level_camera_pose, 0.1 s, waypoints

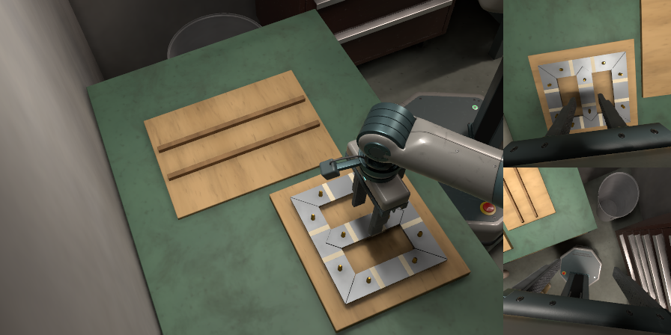R 214 705 1075, 0 100 0, 12 0 99, 128. L 149 907 462, 0 100 0, -37 0 93, 54. Base. Camera 998, -6 84 53, 100 7 0
R554676519500600500512500599128 L537727366500600500463500593054 B500500500

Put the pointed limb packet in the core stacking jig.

L537716365501600500463501593080
